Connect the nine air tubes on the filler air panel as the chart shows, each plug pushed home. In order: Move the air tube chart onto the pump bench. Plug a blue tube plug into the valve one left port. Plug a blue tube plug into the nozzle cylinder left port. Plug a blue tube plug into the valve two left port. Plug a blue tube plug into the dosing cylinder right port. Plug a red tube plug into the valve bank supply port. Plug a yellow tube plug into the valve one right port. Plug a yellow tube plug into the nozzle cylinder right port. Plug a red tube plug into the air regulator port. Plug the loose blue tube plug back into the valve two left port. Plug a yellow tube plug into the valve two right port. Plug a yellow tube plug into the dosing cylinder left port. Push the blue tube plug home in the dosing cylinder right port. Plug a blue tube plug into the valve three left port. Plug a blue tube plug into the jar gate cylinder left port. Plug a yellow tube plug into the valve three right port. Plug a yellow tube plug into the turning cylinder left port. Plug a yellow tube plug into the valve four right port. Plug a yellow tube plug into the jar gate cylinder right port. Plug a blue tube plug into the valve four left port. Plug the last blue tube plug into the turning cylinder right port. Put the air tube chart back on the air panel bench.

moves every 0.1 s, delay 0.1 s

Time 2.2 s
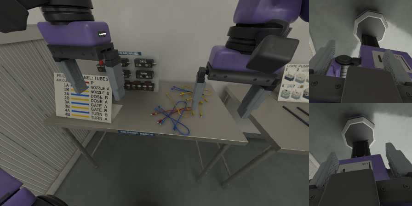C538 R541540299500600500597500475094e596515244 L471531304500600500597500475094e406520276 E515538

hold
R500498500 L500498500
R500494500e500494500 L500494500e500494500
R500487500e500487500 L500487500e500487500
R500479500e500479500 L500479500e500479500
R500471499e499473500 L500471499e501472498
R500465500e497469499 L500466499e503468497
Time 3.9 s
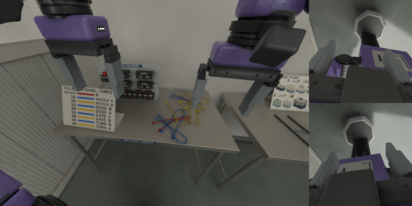C538 R541538299500600500597500475094e595515244 L471530304500600500597500475094e406519275 E515538

R500470500e501470500 L500470500e500470500
R500470499e501470500 L500470500e500470500
R500471500e501470500 L500471500e499471500
R500475500e503472501 L500475500e497473503
R500481500e504477501 L500481500e496479504
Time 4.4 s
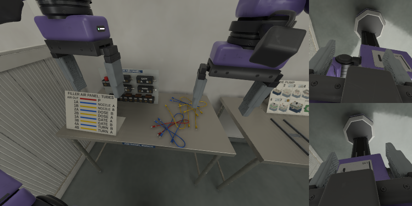C538 R541538299500600500597500475094e595515244 L471530304500600500597500475094e406519275 E515538

hold
L500495500
hold
hold
R501500500500500500460 L499500500500500500460
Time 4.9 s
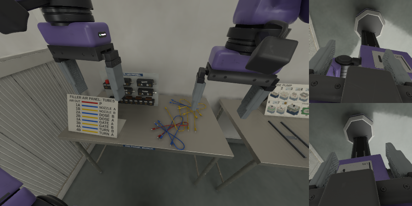C538 R541540299500600500597500475094e596515244 L471532304500600500597500475094e405521276 E515538

R508504501501501500460 L494504503502502500460
R516509502502503499460 L487511508503504499460
R530516505504506499471 L477520515506508498471
R542523507506508498500 L468528522508511497500
R554530509507510497500 L459536528511515496500e458557519
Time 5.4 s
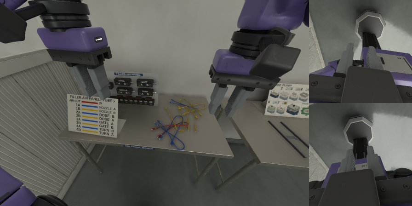C538 R544542300501600502596500472025e599517243 L468534305501600503596500471025e402524277 E515538

R563535510509511497500 L453541532512517495500e456568517
R567537511509512496500 L450545533513518494500
R570538511509512496500 L448546534513518493500
R570538511509512495500 L448546534513518493500
R571539510509513495500 L447546534513518492500
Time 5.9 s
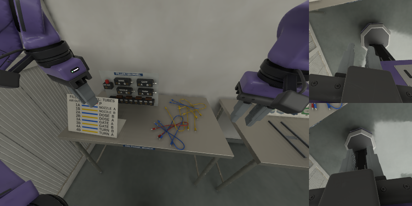C538 R567554304505599512591500459025e615526235 L452549317510598516587499452025e386548283 E515538

R571539510509513494500 L447546533513518492500
R571538510509513494500 L448546532512517492500
R571538510508513494500 L452543530511516492500
R572538510508513494500 L457538527510515492500
R572539510508513493500 L466531522508513493500
